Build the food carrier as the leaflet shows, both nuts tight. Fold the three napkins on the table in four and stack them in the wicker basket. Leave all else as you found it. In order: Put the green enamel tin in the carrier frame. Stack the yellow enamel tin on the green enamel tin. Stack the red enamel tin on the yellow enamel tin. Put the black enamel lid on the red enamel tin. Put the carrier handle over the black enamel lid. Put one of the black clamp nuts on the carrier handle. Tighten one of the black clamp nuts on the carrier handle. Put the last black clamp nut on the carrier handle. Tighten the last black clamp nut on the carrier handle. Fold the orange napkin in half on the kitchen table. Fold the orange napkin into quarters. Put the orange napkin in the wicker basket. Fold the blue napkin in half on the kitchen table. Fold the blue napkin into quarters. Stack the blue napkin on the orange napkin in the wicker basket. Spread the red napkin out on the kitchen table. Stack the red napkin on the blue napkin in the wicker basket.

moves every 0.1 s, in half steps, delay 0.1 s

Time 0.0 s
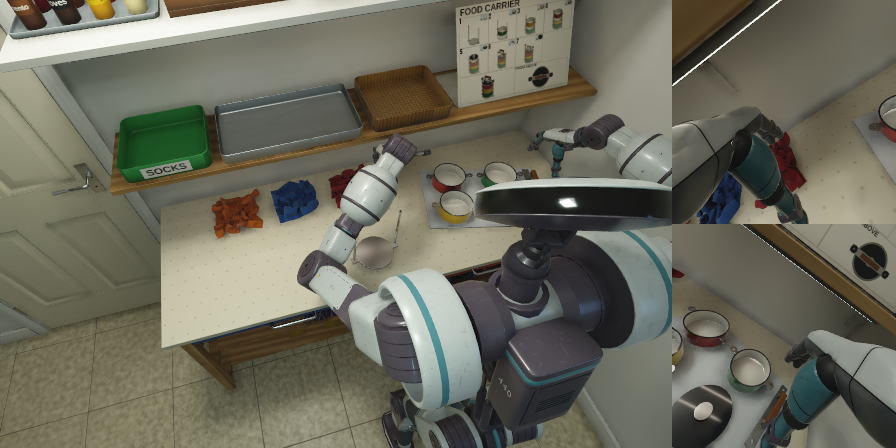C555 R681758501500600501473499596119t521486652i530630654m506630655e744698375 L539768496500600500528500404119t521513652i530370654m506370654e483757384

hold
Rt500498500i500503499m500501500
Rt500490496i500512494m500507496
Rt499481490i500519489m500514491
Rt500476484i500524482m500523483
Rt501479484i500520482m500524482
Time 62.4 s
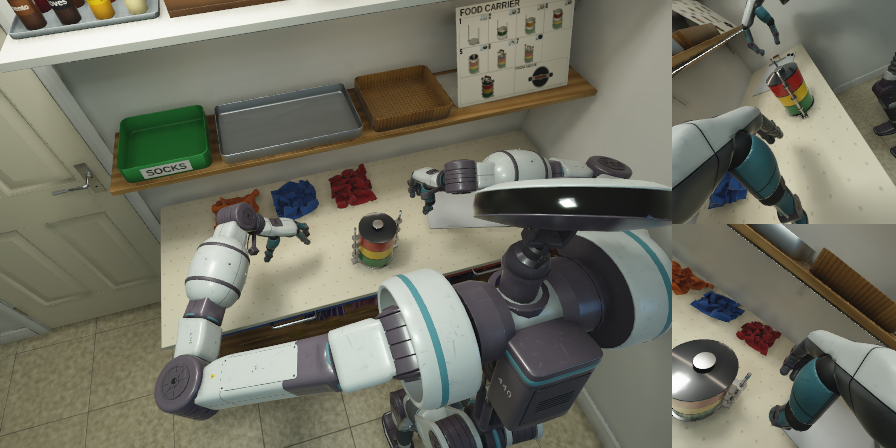C555 R562750448500600500466500594056t521520653i530596655m506596655e688716435 L452774419500600500414500449119t521514652i530370654m506370654e419720298

R585510535500508500500t500490500i500511500m500510500e584474449
R582512534500508500500t500489500i500511500m500511500e579472448
R584516533499506498500t500488500i500511500m500511500
R582512534500506500500t500488500i500511500m500512500
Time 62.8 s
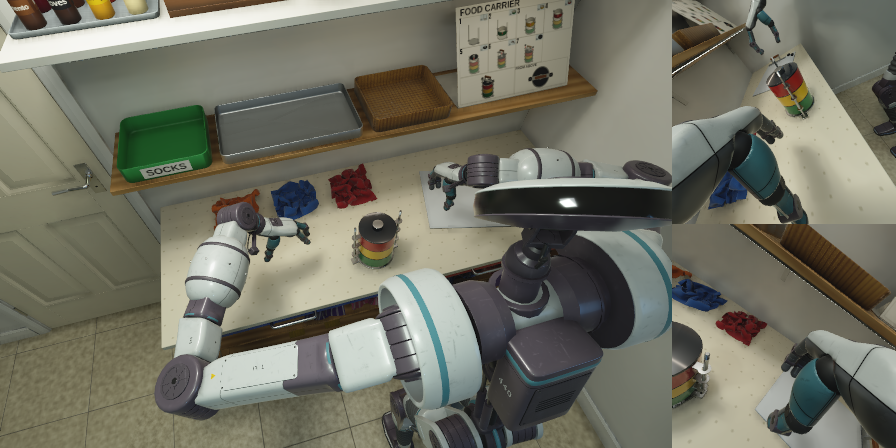C555 R583753457500600500472500596077t521510654i530607655m506607655e706711425 L452774419500600500414500449119t521514652i530370654m506370654e419721298

R583514536500508500500t500488500i500511500m500511500
R583516536500508500500t500489499m500511499
R583514536500508500500t500492500i500507500m500508500
R583514536500508500500i500505500e553460447
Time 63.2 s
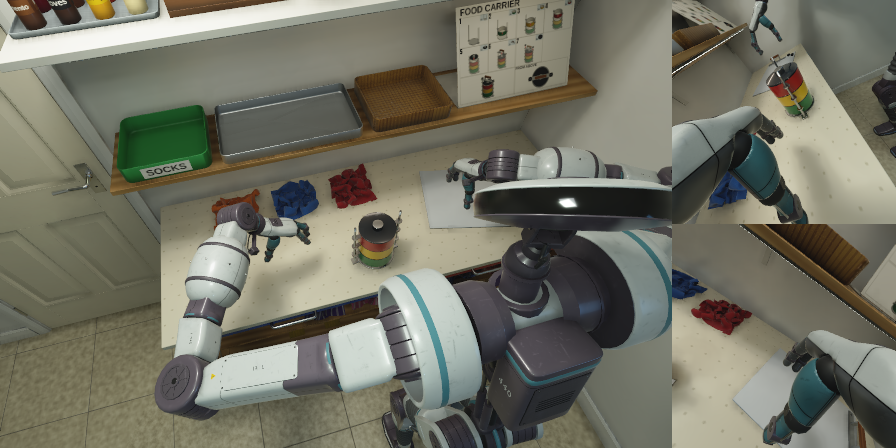C555 R598756463500600500476500597103t521496654i530619655m506619655e720705413 L452773419500600500414500449119t521514652i530370654m506370654e418721298

R583516536500508500500
R583514536502506499500
R583516536500506500500
R582512539500506500500
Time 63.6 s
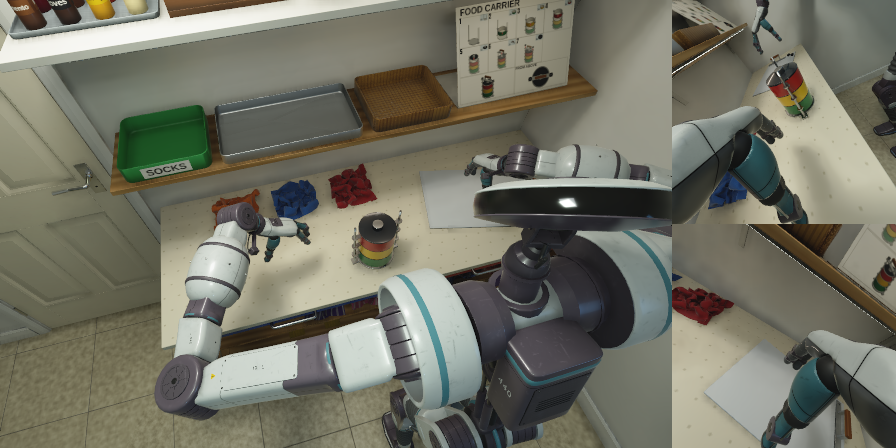C555 R618759472500600500482500598115t521490653i530626655m506626655e730697402 L452774419500600500414500449119t521514652i530370654m506370654e418720298

R582514539500506500500
R582514539502506499500
R582514539503506501500
R582514539500506500500
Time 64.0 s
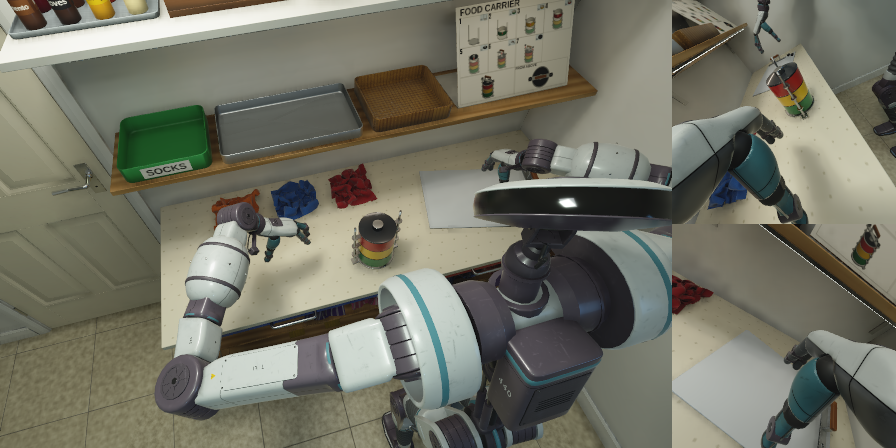C555 R635762481500600500486500599115t521490653i530626655m506626655e737692393 L452774419500600500414500449119t521514652i530370654m506370654e418721298

R583516540500508500500
R581516541
R580518539500506500500
R581518541502508499500
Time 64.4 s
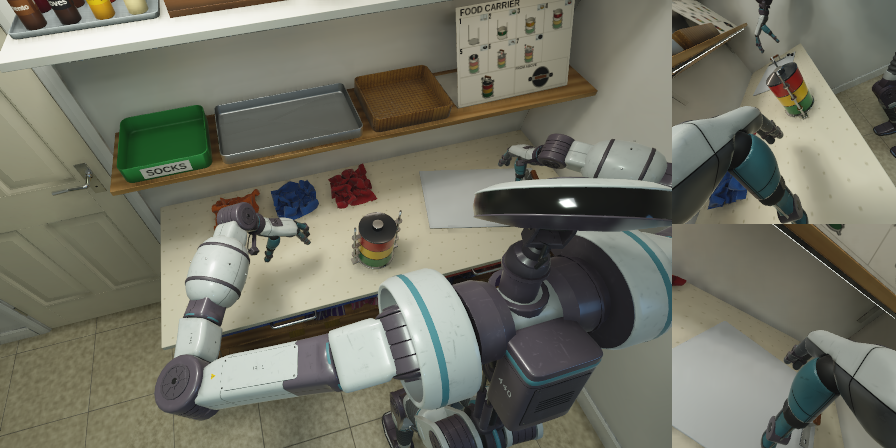C555 R650765488500600500490500599115t521490653i530626655m506626655e740688387 L452773419500600500414500449119t521514652i530370654m506370654e418720298

R579520542502508499500
R577524542500506500500
R576528541500506500500
R576530541502508499500
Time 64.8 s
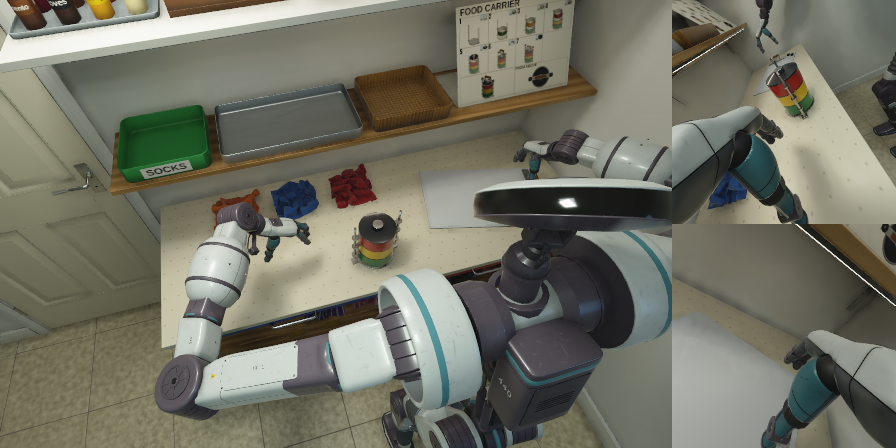C555 R669769498500600499495501600115t521490653i530626655m506626655e741686385 L452773419500600500414500449119t521514652i530370654m506370654e418720298

R574536539502508499500
R569544539502508499500
R559556534e491514516
R547564530e490516519
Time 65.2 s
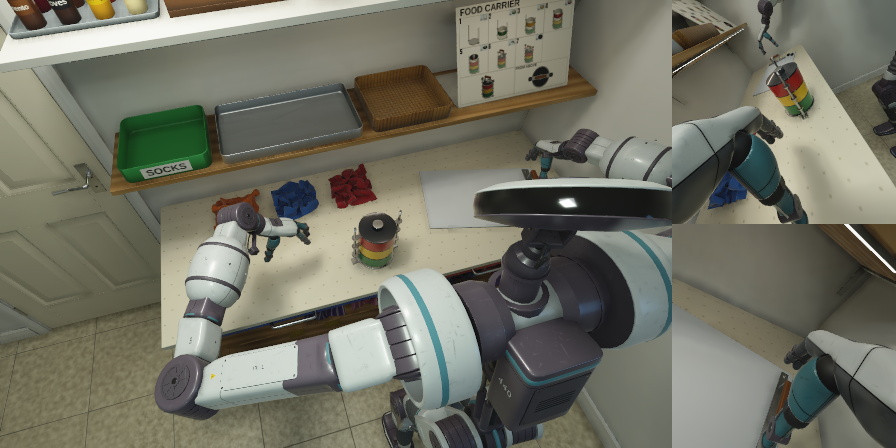C555 R685777507500600500500500600115t521490653i530626655m506626655e741688386 L452773419500600500414500449119t521514652i530370654m506370654e418720298

R531558521
R519554510
R508540505
R504536501
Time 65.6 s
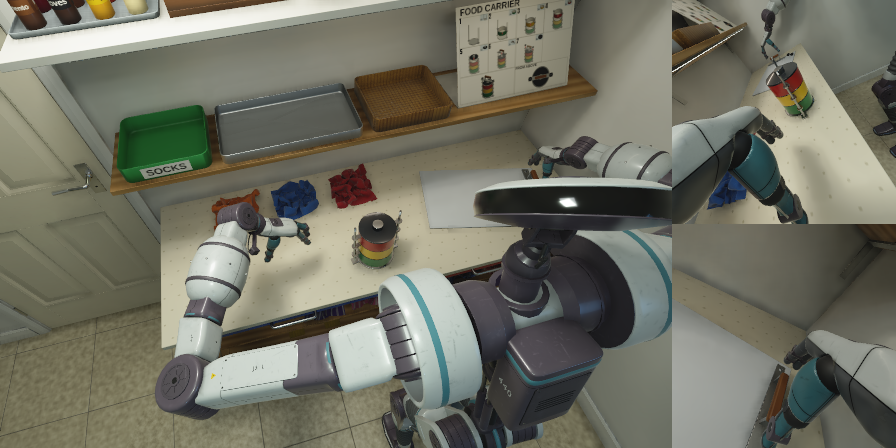C555 R692790512500600500501500600115t521490653i530626655m506626655e739692389 L452774419500600500414500449119t521514652i530370654m506370654e419721298

R499532498
R500526500
R498514501
hold
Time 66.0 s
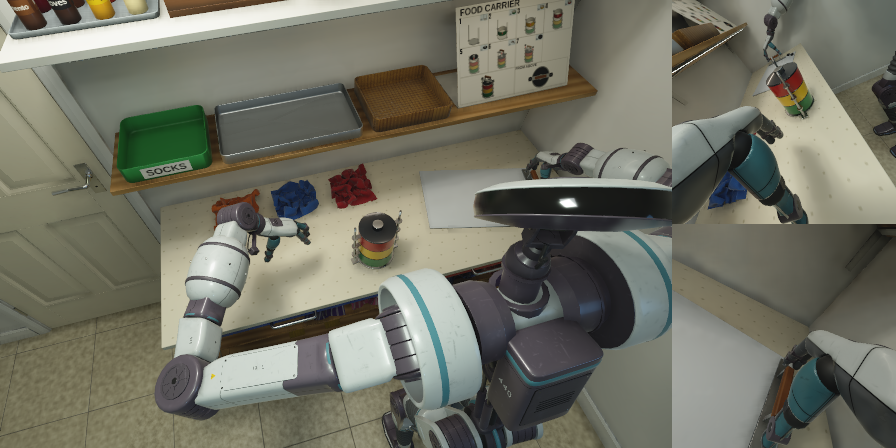C555 R692796512500600500501500600115t521490653i530626655m506626655e737695391 L452774419500600500414500449119t521514652i530370654m506370654e419720298

hold
hold
R502502499
R500504500
R500504500
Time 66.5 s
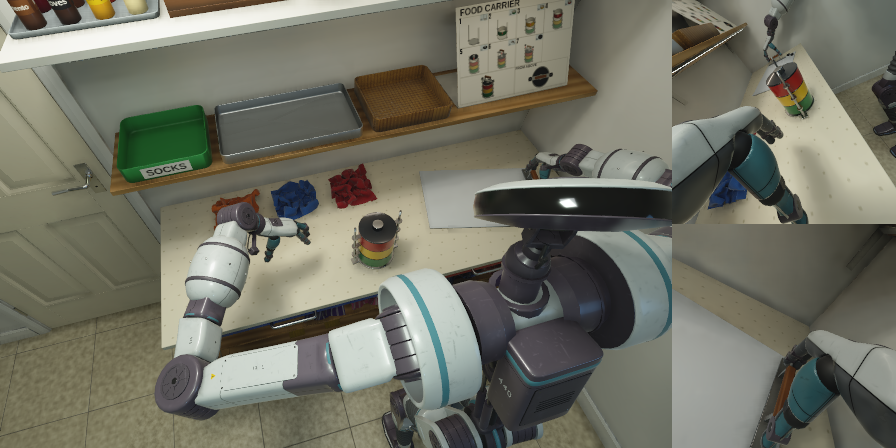C555 R692797512500600500501500600115t521490653i530626655m506626655e737695391 L452774419500600500414500449119t521514652i530370654m506370654e419720298

hold
hold
hold
R500496500t500503500i500499500m500497500
R501494502t500507500i500495500m500494500
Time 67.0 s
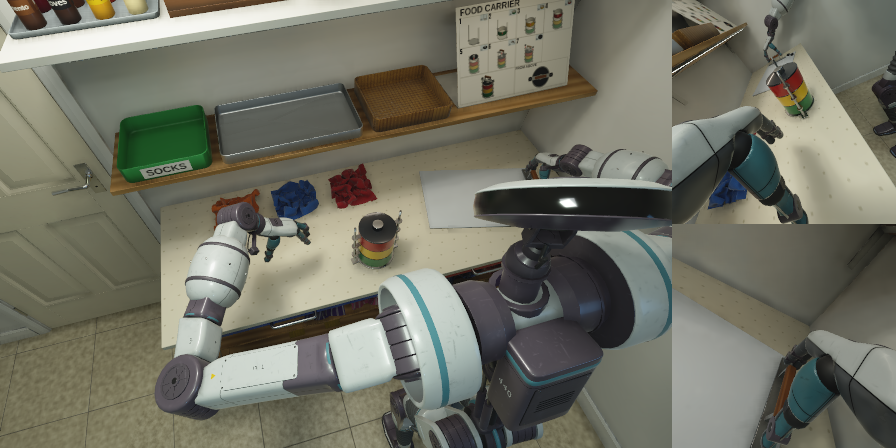C555 R692797512500600500501500600115t521490653i530626655m506626655e737695391 L452774419500600500414500449119t521514652i530370654m506370654e419720298

Rt500509500i500492500m500491500
Rt500510500i500491500m500490500
Rt500510500i500490500m500489500
Rt500511500i500490500m500489500
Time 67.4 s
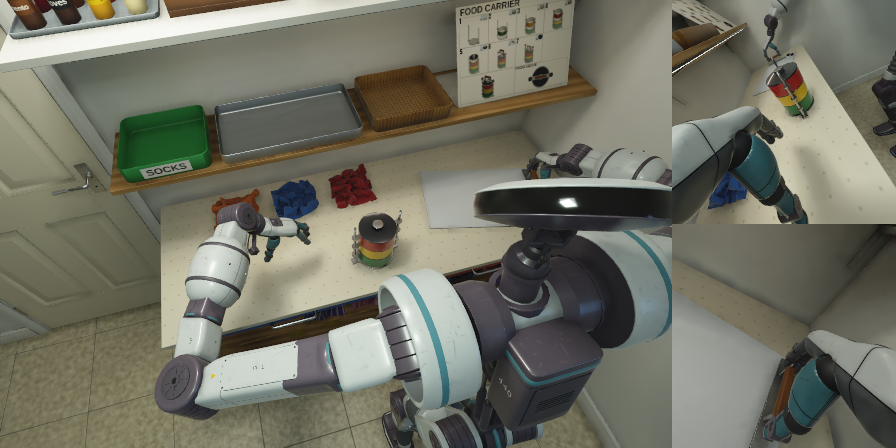C555 R692797512500600500501500600094t521501653i530616655m506615655e737695391 L452774419500600500414500449119t521514652i530370654m506370654e419720298

Rt500499500i500491500m500489500
Rt500503500i500501500m500500499
Rt500512500i499497500m500501499
Rt501522500i499494500m500501499
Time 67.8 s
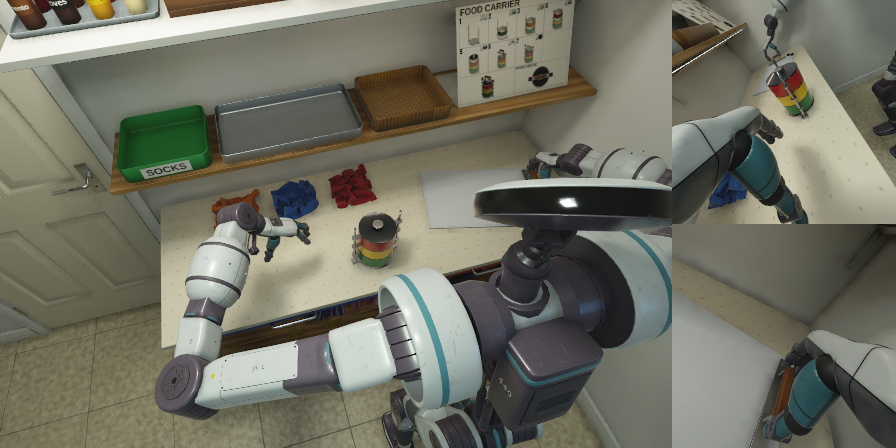C555 R692797512500600500501500600088t521502653i530612655m505608654e737695391 L452774419500600500414500449119t521514652i530370654m506370654e419720298

Rt501521500i499489500m501497500
Rt501520500i499484501m501493500
Ri499482500m501493500
hold
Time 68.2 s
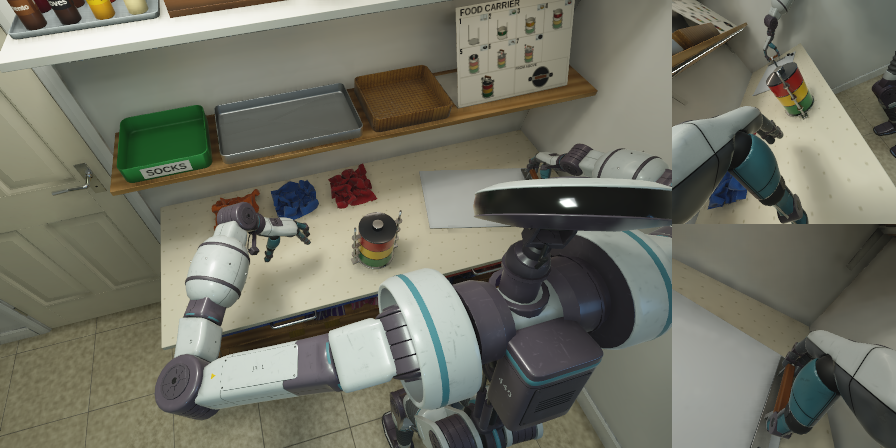C555 R692797512500600500501500600082t521508653i530615655m506606654e737695391 L452773419500600500414500449119t521514652i530370654m506370654e419720298

Ri499481500m500498500
hold
R502498499
R502490499
R499478498
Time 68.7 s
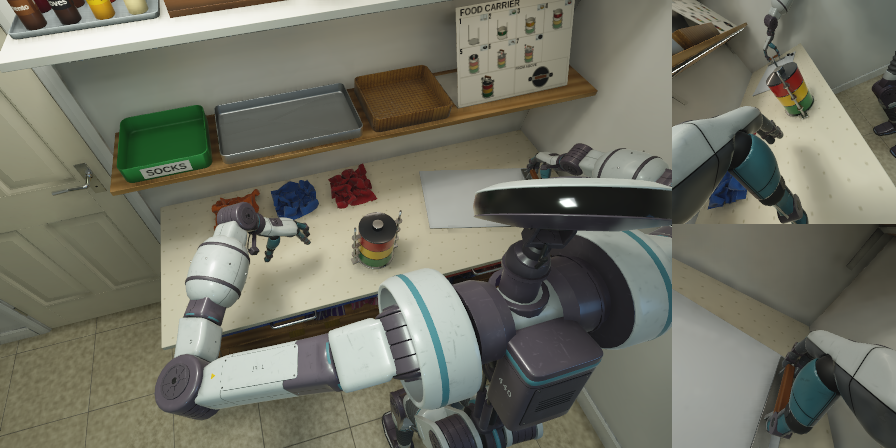C555 R693797512500600500501500600081t520508654i530614654m505604654e737695391 L452774419500600500414500449119t521514652i530370654m506370654e419720298

R497466499t503519499
R497454497
R490436495500498500500
R479422488500494500500
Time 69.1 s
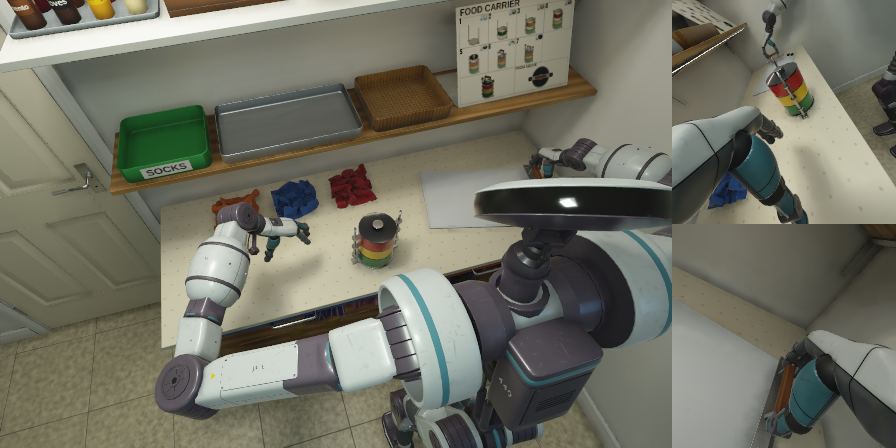C555 R692789512500600500501500600081t521508653i530614654m505604654e739692389 L452774419500600500414500449119t521514652i530370654m506370654e419720298

R464426477498484501500
R447438470498476501500
R435452466500474500500
R427464462500476500500
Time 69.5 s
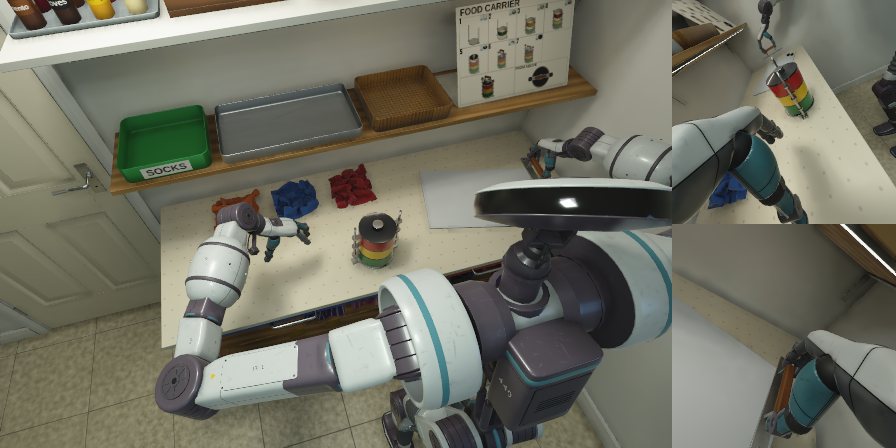C555 R683774506500600500488500599081t521508653i530614654m505604654e741687385 L452774419500600500414500449119t521514652i530370654m506370654e419720298

R423470462498478501500
R422472460499480503500
R422476460499480503500
R422478460498480501500
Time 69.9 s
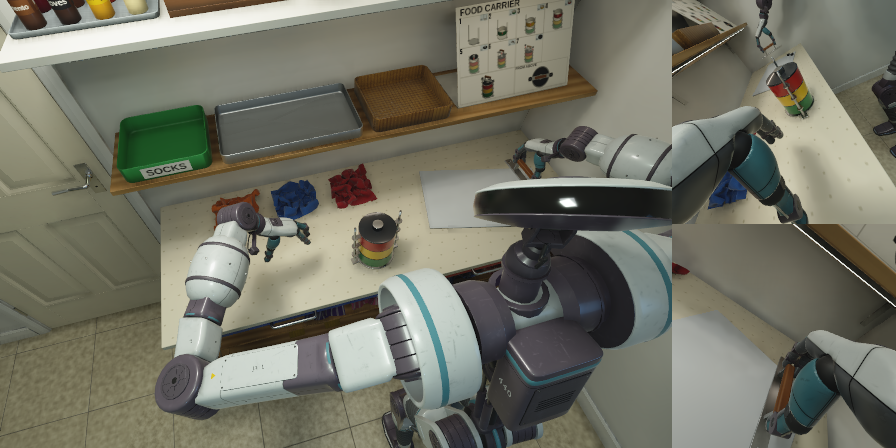C555 R669769499500600501474499597081t521508653i530614654m505604654e742685384 L452774419500600500414500449119t521514652i530370654m506370654e419720298

R420478461498480501500
R420476461498480501500
R422474460498480501500
R422472460498478501500
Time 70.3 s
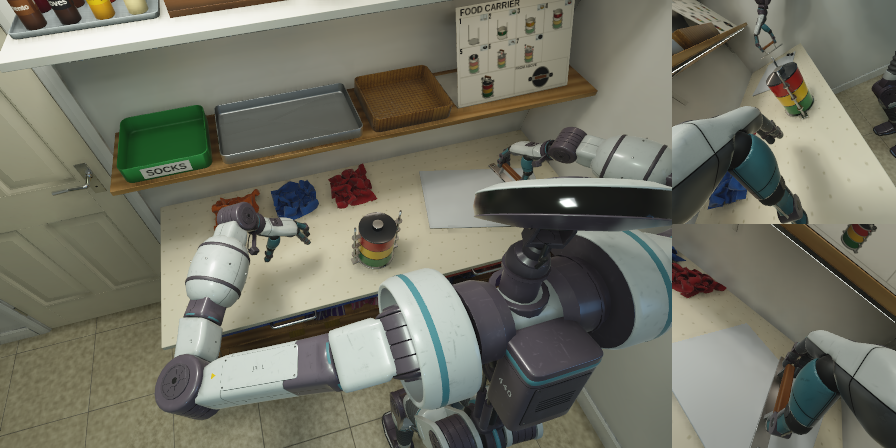C555 R651763489501600500459500591081t521508653i530614654m505604654e741686385 L452774419500600500414500449119t521514652i530370654m506370654e419720298

R423470462501474502500e492502518
R425466463501470502500e490498520
R427464462498468501500e490506520
R427464462498468501500e487510524
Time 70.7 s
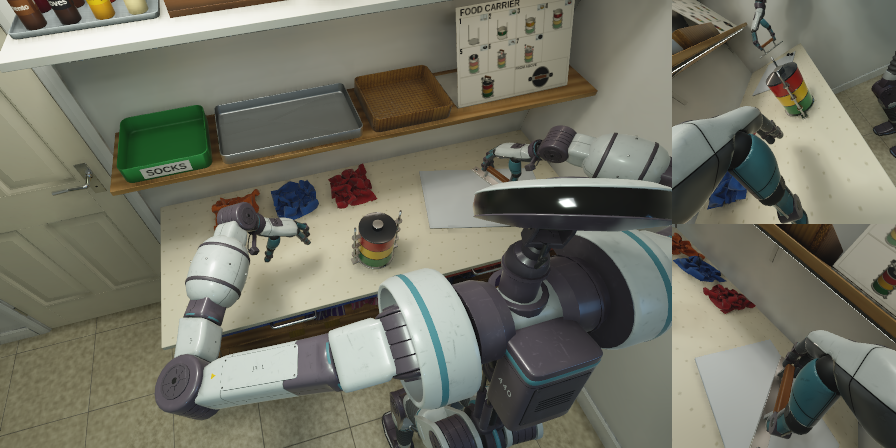C555 R634757481500600501442500581081t521508653i530614654m505604654e739687389 L452774419500600500414500449119t521514652i530370654m506370654e418721298

R425464463498468501500
R427464462498468501500
R425464463499468503500
R425464463499468503500
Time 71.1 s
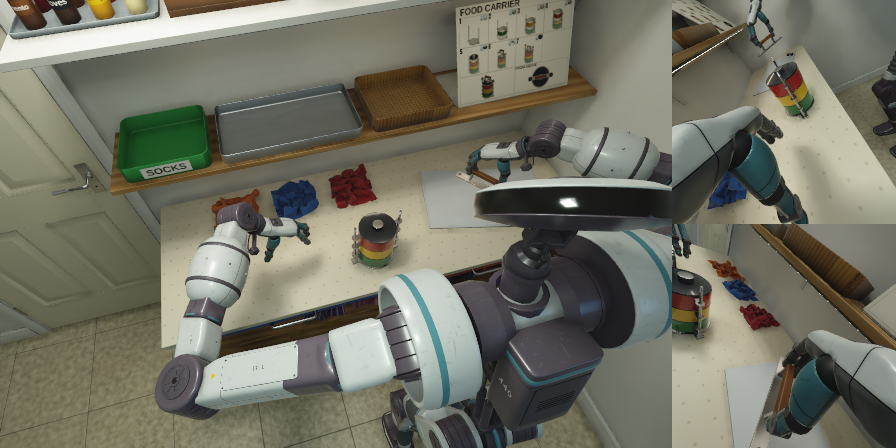C555 R621750474501600500426500568081t521508653i530614654m505604654e736689395 L452774419500600500414500449119t521514652i530370654m506370654e419720298

R424466461498468501500
R425470463498468501500
R423472464498468501500e465514551
R423476464500468500500
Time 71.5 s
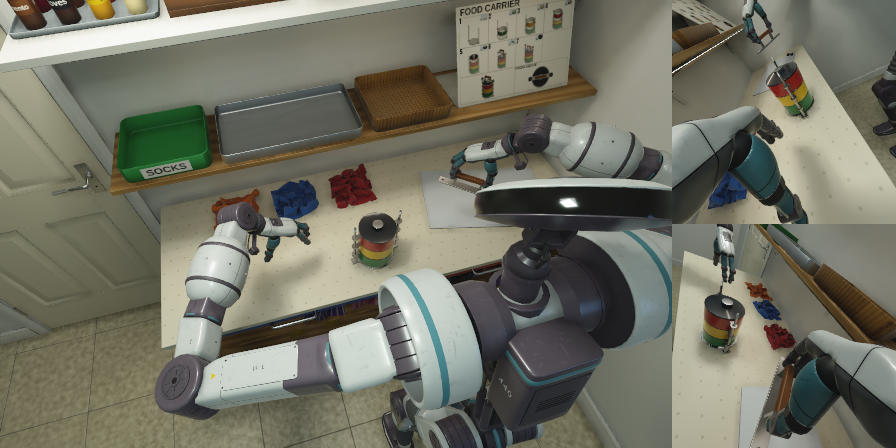C555 R603743465500600500411500546081t521508653i530614654m505604654e730693403 L452774419499600500414500449119t521514652i530370654m506370654e419720298

R424478466500468500500 L500500500
R422484466498468501500
R420488467498470501500
R418492468498472501500
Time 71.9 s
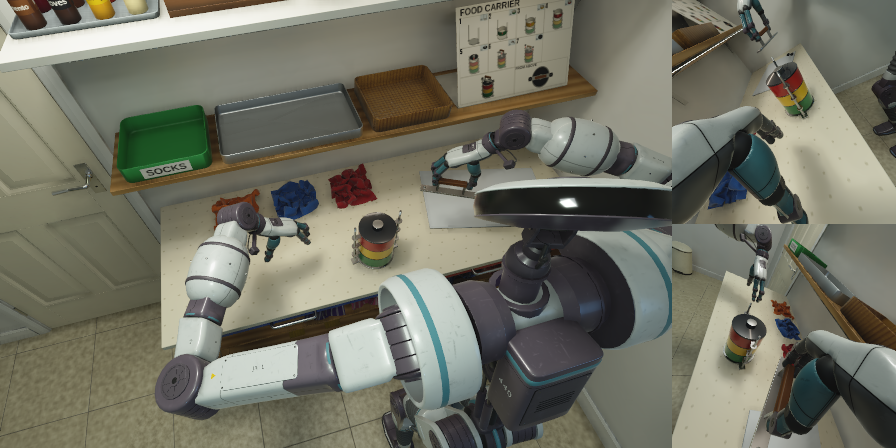C555 R587739457501600500403501523081t521508653i530614654m505604654e720697415 L452774419499600500414500449119t521514652i530370654m506370654e419720298

R416492467501472502500e434518560
R414494467501474502500e432516559
R414494467498474501500e425516557
R415494469498474501500e420516554
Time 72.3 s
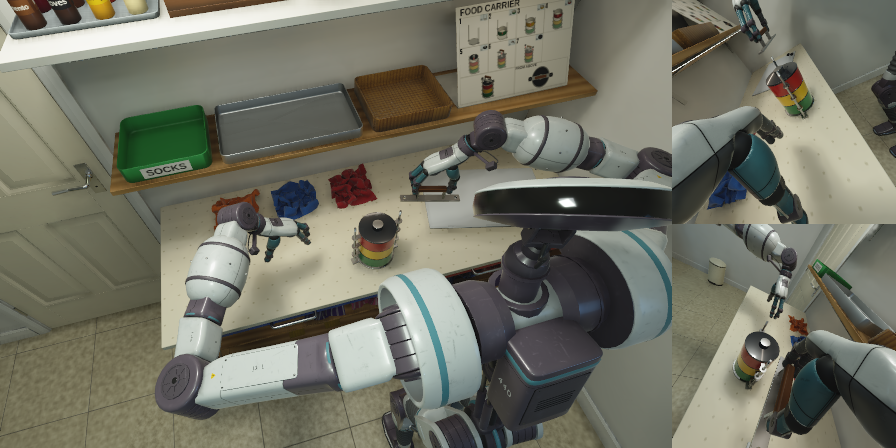C555 R569738450500600500400500504081t521508653i530614654m505604654e706702428 L452774419499600500414499449119t521514652i530370654m506370654e418721298

R415496469501474502500
R416500468501474502500
R415494471501474502500
R415496469500474500500
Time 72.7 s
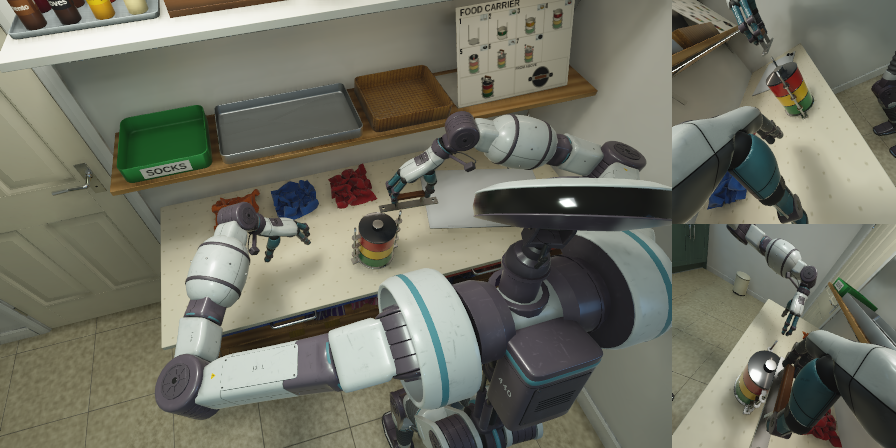C555 R551737443500600500401500484081t521508653i530614654m505604654e688705439 L452774419499600500414499449119t521514652i530370654m506370654e419721298

R415504471500476500500e407510538
R420512472500478500500e415510530
R436514476501484502500e433512520
R455516482501490502500e453512512
